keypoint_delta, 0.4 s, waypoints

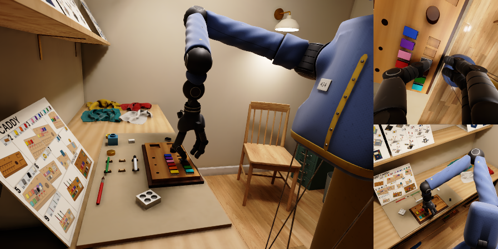R 39 364 787, 3 99 13, 83 -9 55, 29, tips 0 -25 174, 15 27 178, -15 27 178. Base. Camera 1237, 2 30 96, 100 -8 0

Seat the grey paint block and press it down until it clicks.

R501504500497502499511498509t500491505i500500500m500500500 B500500500
